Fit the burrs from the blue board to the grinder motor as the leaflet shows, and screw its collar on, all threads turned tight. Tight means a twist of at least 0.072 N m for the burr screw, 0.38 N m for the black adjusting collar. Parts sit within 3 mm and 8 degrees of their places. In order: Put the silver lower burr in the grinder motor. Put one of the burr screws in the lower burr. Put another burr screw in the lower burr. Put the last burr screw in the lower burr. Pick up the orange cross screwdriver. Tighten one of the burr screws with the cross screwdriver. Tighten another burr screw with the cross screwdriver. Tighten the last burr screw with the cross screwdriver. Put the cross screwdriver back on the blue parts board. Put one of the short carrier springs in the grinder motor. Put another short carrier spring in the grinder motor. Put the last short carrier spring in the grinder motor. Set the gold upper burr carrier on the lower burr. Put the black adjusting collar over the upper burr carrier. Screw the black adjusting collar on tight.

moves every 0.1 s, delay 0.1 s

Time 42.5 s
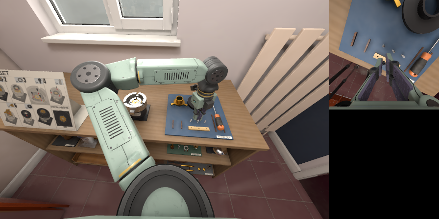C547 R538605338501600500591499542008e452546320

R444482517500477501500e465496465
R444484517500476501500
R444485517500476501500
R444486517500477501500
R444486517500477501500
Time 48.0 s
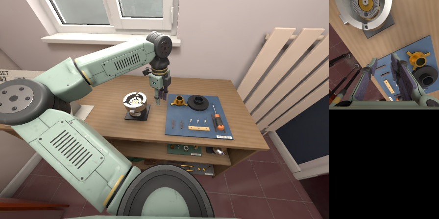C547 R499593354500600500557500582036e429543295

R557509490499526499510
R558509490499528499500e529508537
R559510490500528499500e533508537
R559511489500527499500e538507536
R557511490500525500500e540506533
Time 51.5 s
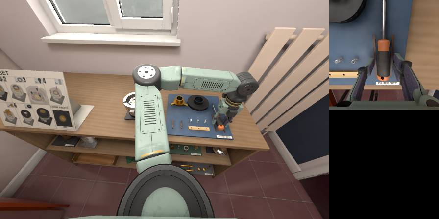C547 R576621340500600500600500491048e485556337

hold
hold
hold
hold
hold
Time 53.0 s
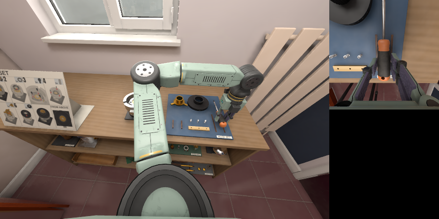C547 R575612340500600499600499493032e485553336

R482474497495488495500
R474476497492483493500
R468475498490479491500
R463474501489476491500
R461474504489476491500
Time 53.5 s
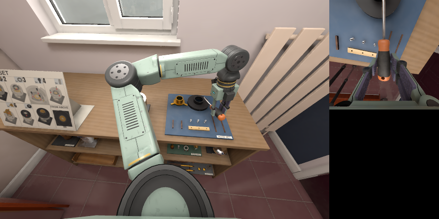C547 R562597338515598489597488523032e468550331

R460474506489477491500
R459473509489477490500
R455472513489476490500e457512470
R453473514489477491500
R451474516489477491500
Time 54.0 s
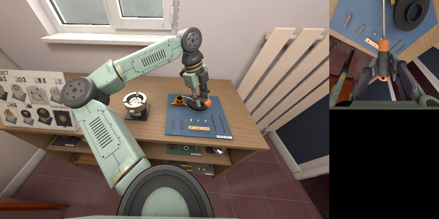C547 R539583343539590482574481565032e442555316

R447473519489476490500
R445475520489477491500
R442476521490477491500
R440477521490477491500e480507470
R436478522490477491500e484507474
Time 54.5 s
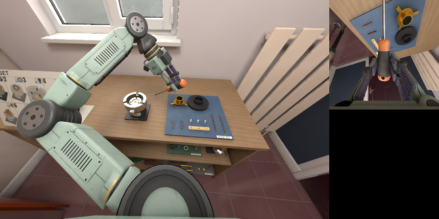C547 R509569354562578488535487593032e425559297

R438481521490479491500
R444486518492482493500
R456497513494487495500
R469509508496492497500
R478518505
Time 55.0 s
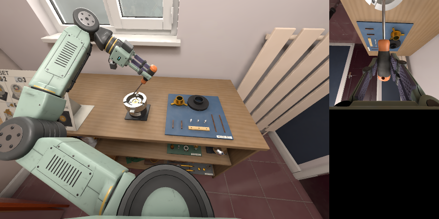C547 R480562363574567499502499600032e418562286

R484521502
R489519500
R492513499500500502500
R490504500500500506500
R487495500500500510500
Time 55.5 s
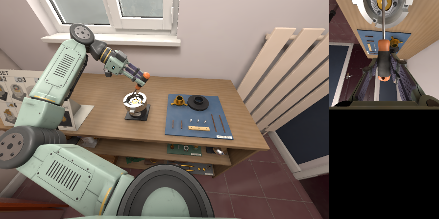C547 R473571364573568500500500600032e416567282

R487491500500500512500
R488492500500499513500
R489493500500500513500
R488492500500500513500
R488492500500500513500
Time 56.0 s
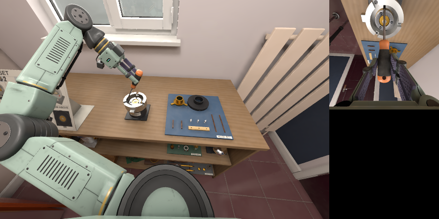C547 R466567364557582500500500600032e418556283

R488493500500500513500
R488494500500500513500
R488495500500500513500
R488495500500500513500
R487495500500500513500
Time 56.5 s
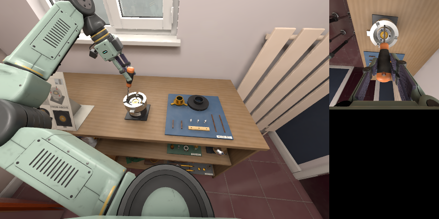C547 R460564364536593500500500600031e422546283

R487496500500500513500
R488497500500500513500
R488497500500500513500
R488498500500500512507
R487498500500500513506
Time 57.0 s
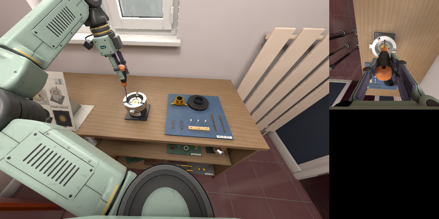C547 R453562364514599500500500600032e426537283

R488498500500500513500
R493499500500500508500
hold
hold
hold
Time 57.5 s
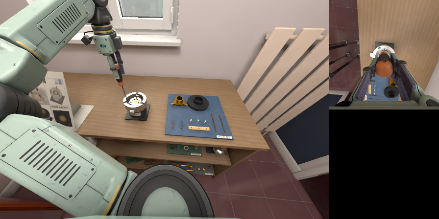C547 R449562364500600500500500600031e428533282

hold
hold
R503498498500499500490
R506496497500497500500
R509495495500496500500e500499499
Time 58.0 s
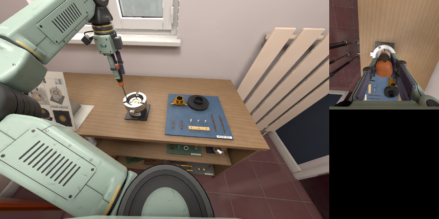C547 R450561363500600500499500600031e428533282

R511496495500496499500
R510498495500496499500
R507499496500496500500
hold
hold
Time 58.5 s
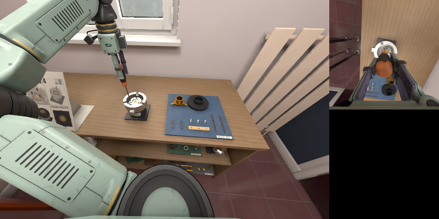C547 R454560361500600500491500600031e428532281

hold
hold
hold
hold
hold
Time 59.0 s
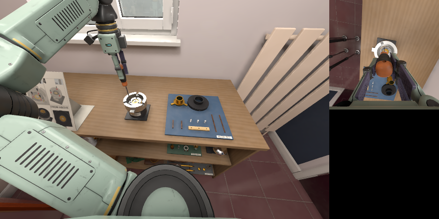C547 R454560361500600500491500600031e428532281

hold
R500502500
R499503500
R499504500
R500504500
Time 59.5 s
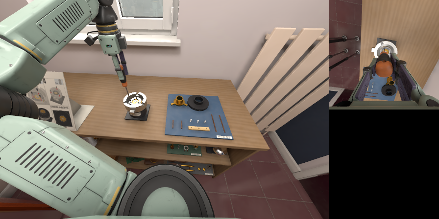C547 R454561361500600500491500600031e428532281

R500504500
R500503500
R500502500
hold
hold
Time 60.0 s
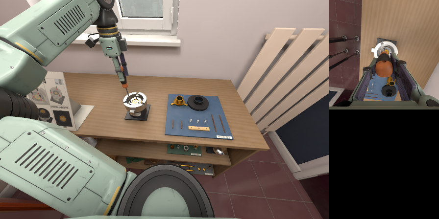C547 R454562361500600500491500600031e427533281

R500501500500524500500
R500501500500549500500
R500501500500558500500
R499501500500558500500e496511505
R499501500500559499500e498506502
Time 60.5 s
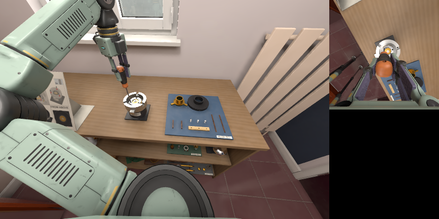C547 R454563361500600500556500583031e426537283

R499501500500558500500e500501500
R500501500500559500500e500501501
R500501500499558500500e500500500
R500501500499558500500e500501501
R500501500499559500500e500500500
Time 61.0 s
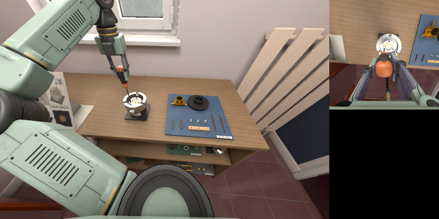C547 R454563361500600500599500489031e425539284

R500501500499560500500e500501501
R500501500499558500500e501499501
R500501500499558500500e500501500
R499501500499557500500e501498500
R500501500499559501500e500501501
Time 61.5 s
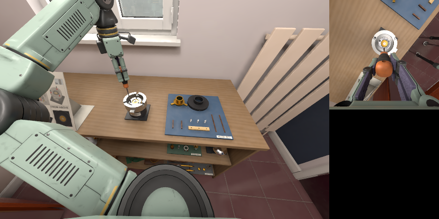C547 R454563361500600500534500406031e425539284

R500501500500558501500e500500500
R500501501500558501500e500500501
R499501501499557500500e501499500
R500501501500558501500e500500500
R500501500500559501500e500499499
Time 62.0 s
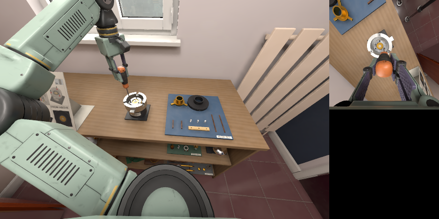C547 R454563361501600500433500426031e425539284

R500502500500559500500e500500500
R500502500500555500500
R500502500500535500500
R500501500500513500500
hold
